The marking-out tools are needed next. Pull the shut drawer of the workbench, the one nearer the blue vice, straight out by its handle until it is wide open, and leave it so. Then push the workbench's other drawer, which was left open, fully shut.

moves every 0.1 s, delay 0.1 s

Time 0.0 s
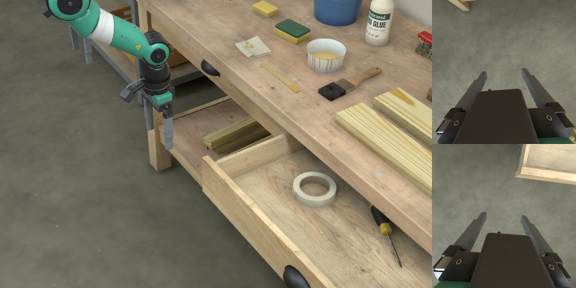C539 R464761574500600500555500417080e424657559 L403761669500600500555500417080e367657645

hold
R502499494501502498500 L503500502501502498500
R506498485503506495500 L508499505503506495500
R509497473505510492500 L514498509506510492500
R510495464506512489500 L518497511508513491500
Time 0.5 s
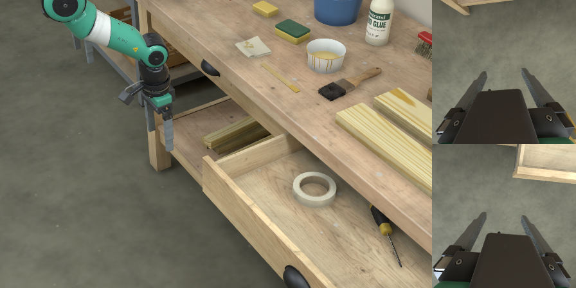C539 R466760571503600502552500414080e422657557 L405761670503600502552500414080e367657645

R509491459505514487500 L520495512509514490500
R507488456503515485500 L520494512510515490500
R504485456501515484500 L519492512511515489500
R501483455499515484500 L519491512512515490500
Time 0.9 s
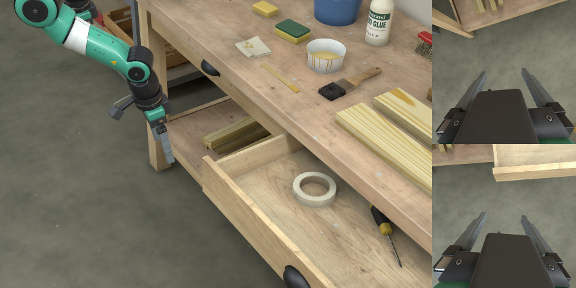C539 R469757557519598506537499407080e411658554 L412759674516598511536504407080e365657643

R497480455497515485500 L519489512512515490500
R495477455495515485500 L519488512512515491500
R491475456494515486500 L519487512512514491500
R488473457492515487500 L518485511513514491500
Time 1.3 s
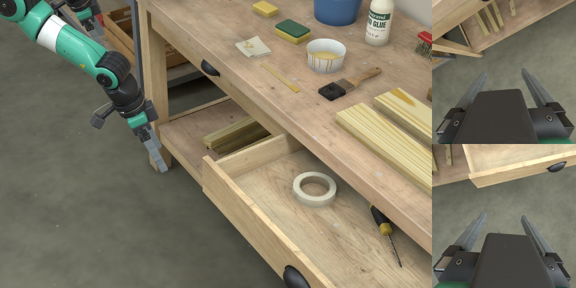C539 R468750541538593499518491402080e399657557 L419755678531593520520514403080e361657641

R486473460491515488500 L516485510513512491500
R485474465491513490500 L514486508512511493500
R488481475493510493500 L510489506509508495500
L506494503
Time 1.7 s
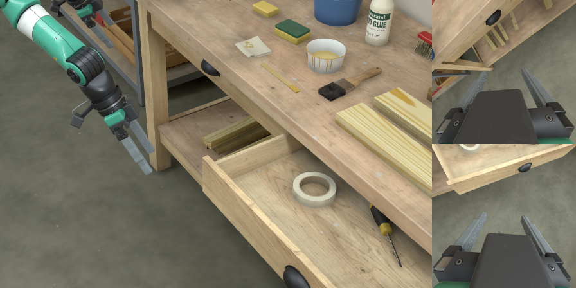C539 R463741528548586483500481402080e392654567 L424750681543586528507528404080e359658639

R498497494
hold
hold
R500500500
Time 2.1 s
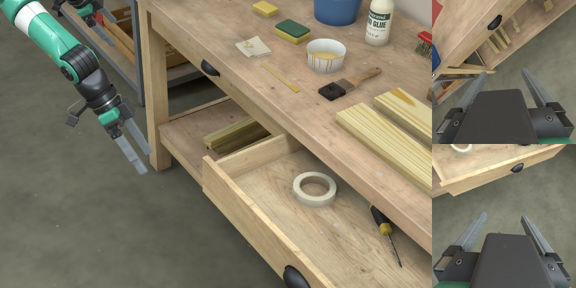C539 R462739525549585479497478402080e391653570 L425749682545584529505530405080e358658638

B505498500
B516493499
B532486498
B544480497
B551477497
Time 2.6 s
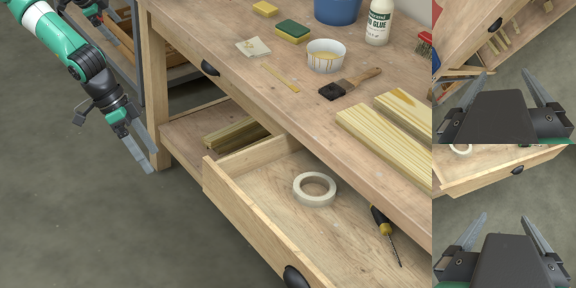C539 R467739526549585479496478402080e397653571 L431749683545585529505530405080e364658640

B549477497
B540482498
B525488499
hold
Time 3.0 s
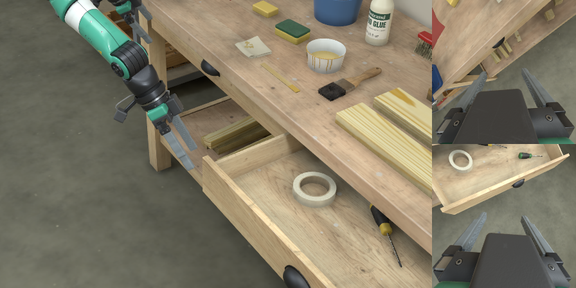C539 R488739529549584479495478403080e417653574 L454749686545584529504530405080e385658643

hold
hold
hold
hold
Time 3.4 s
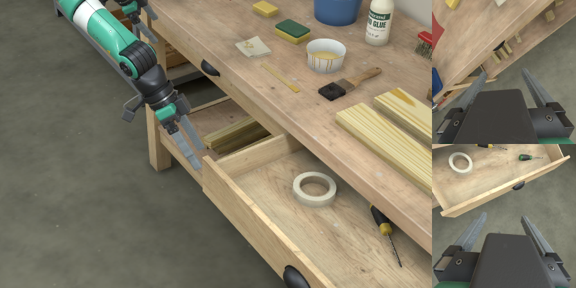C539 R490739529549585479496478403080e420653574 L455749686545585529504530405080e388658643

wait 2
R500502500 L500502500
R500506500e500506500 L500506500e500506500
R500510500e500511500 L500510500e500511500
R500514500e499516501 L500515500e499516499
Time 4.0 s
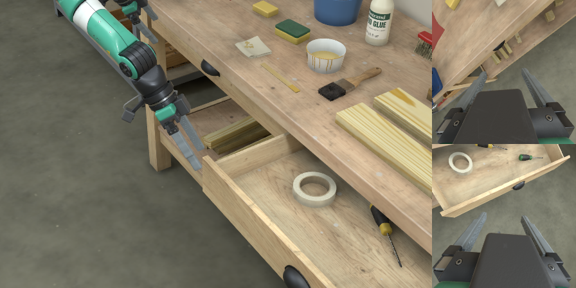C539 R490740529549585479496478403080e420654574 L455750686545584529504530405080e388658643

R500517500e499518500 L500518500e499519499
R500522500e500522500 L500522500e500522500
R500525500e500524500 L500525500e500524500
R500529500e501526499 L500528500e502525501
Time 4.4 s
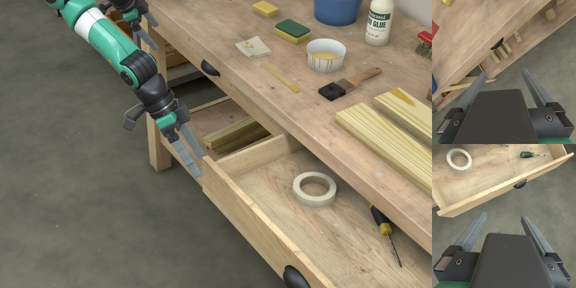C539 R490746529549585479495478403080e420660574 L456756686545584529504530405080e388664643

R500532500e503527498 L500531500e504525503
R500530500e502526499 L500529500e503525502
R500527500e501525499 L500528500e502525501
R499525500e500525500 L500525500e500525500
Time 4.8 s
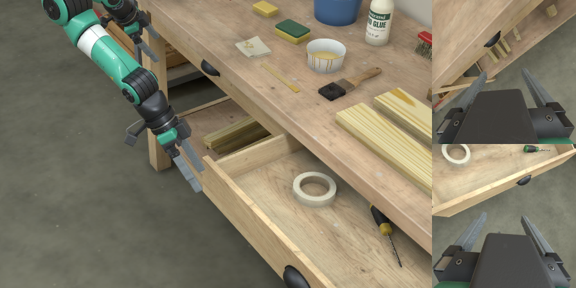C539 R490756529549585479496478403080e421669573 L456767686545584529504530405080e389673644

R500525500e500525500 L500525500e500525500
R500525500e500525500 L500525500e500525500
R500524500e499525500 L499524500e499525499
R500525500e500525500 L500525500e500525500
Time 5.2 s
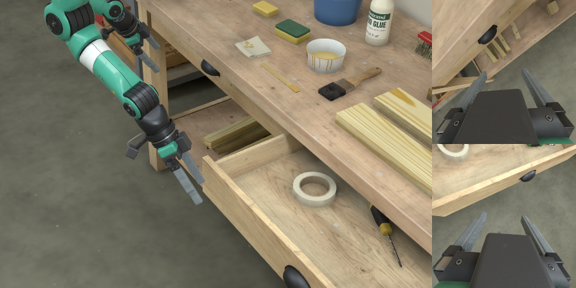C539 R490765529549585479496478403080e421678573 L455775686545584529504530405080e389682644

R500524500e499525500 L500524500e499525499
R500526500e500525500 L500526500e501525500
R500525500e500525500 L500525500e500525500
R499525500e500525500 L500525500e500525500
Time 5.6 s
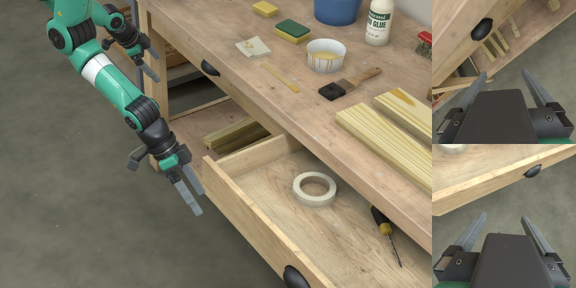C539 R490774529549585479495478403080e420687573 L456784686545584529504530405080e389691644

R500524500e499525501 L500524500e499525499
R500525500e500525500 L500526500e500526500
R500526500e500526500 L500526500e500526500
R500525500e500526500 L500525500e500526500
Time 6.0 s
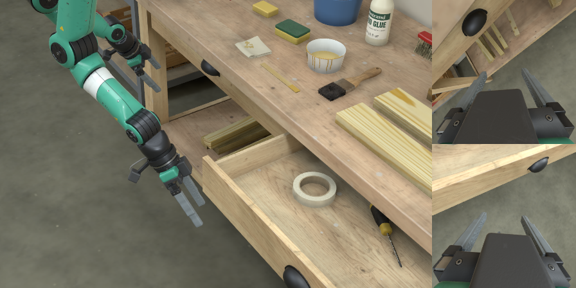C539 R490783529549585479495478403080e420696573 L455793686545584529504530405080e389700644

R500525500e500525500 L500524500e499526499
R500526500e500525500 L500526500e500525500
R500526500e500526500 L500526500e501525500
R500525500e500525500 L500526500e500525500
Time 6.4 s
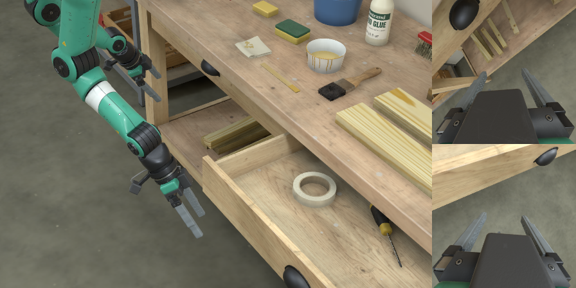C539 R490792529549585479496478403080e420705573 L455802686545585529504530405080e389709644

R500524500e499525500 L500524500e499525499
R500526500e500525500 L500526500e500525500
R500525500e500525500 L500525500e500526500
R500526500e500525500 L500526500e500525500
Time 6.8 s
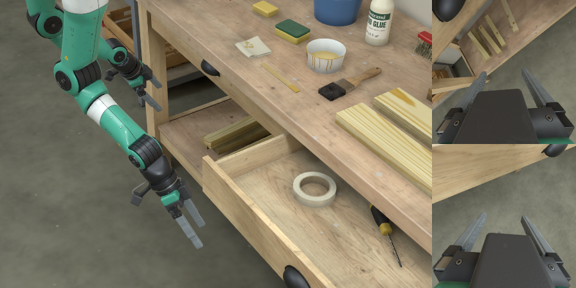C539 R490801529549585479496478403080e420714573 L455811686545584529504530405080e389718644

R500524500e499525500 L500524500e499525499
R500525500e500525500 L500525500e500525500
R500525500e500525500 L500525500e500525500
R500526500e500525500 L500526500e500525500
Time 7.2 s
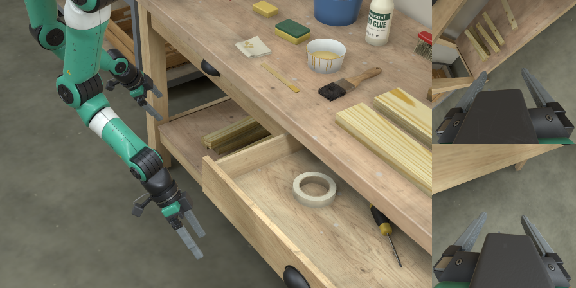C539 R490810529549585479495478403080e420723573 L455820686545584529504530405080e389727644

R500525500e500525500 L500525500e499526500
R500525500e500526500 L500525500e500526500
R500525500e500525500 L500525500e500526500
R500525500e500525500 L500525500e500525500
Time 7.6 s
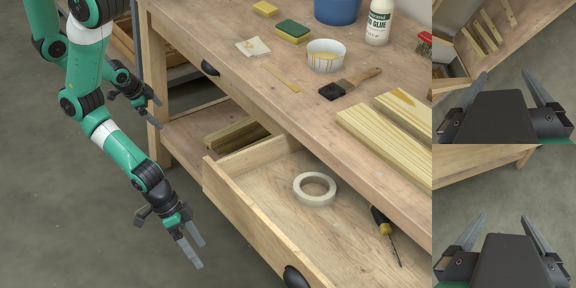C539 R490819529549585479496478403080e420732573 L456829686545584529504530405080e389736644

R500525500e500525500 L500525500e500525500
R500525500e500525500 L500525500e500525500
R500525500e500525500 L500525500e499525500
R500524500e499525501 L500524500e499525499
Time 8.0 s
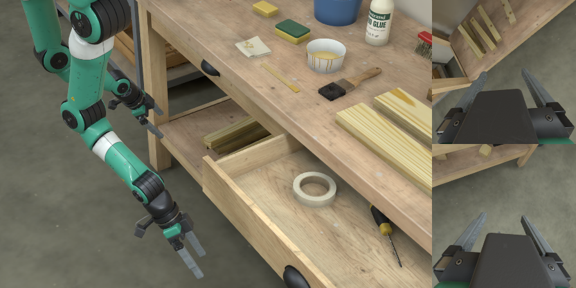C539 R490828529549585479496478403080e420741573 L455838686545584529504530405080e389745644

R500522500e498525501 L500522500e497526498
R500519500e497524502 L500519500e495525497
R500515500e498519502 L500515500e496520497
R500511500e499513501 L500511500e498514499
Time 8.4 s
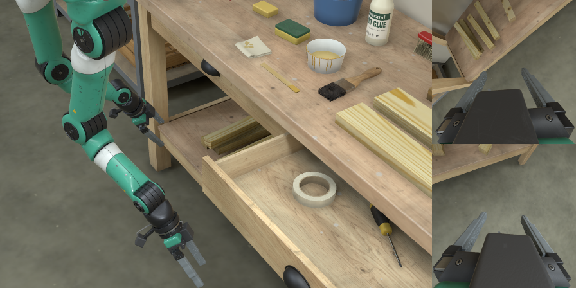C539 R490836529549585479495478403080e420750574 L455846686545585529504530405080e388754644

R500507500e500507500 L500507500e500507500
hold
hold
hold
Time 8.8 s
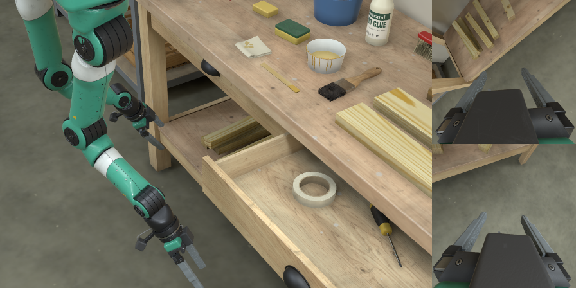C539 R490839529549585479495478403080e420753574 L455849686545585529504530405080e388758643

R504495500501499498480 L506496503504503498495
R509489500501499495460 L512491507508506496490
R513483500502498493500 L518485511512510494500
R515481500501498492460 L521481513515511493489
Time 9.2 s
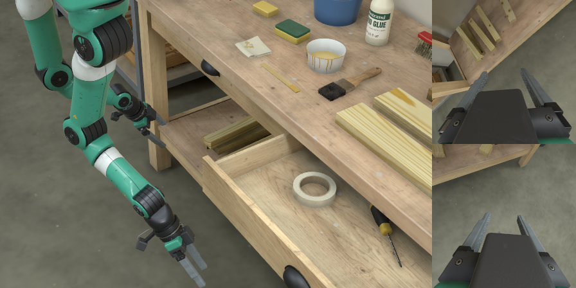C539 R492836529552583480496479402055e420753575 L458847687549582531501535406070e388757643

R515479499501498491473 L522477514516511492500
R515479500501498491467 L522476513517511492495
R515478499501498491500 L521475513518511492500
R515477499500497491500 L520474513519511493500
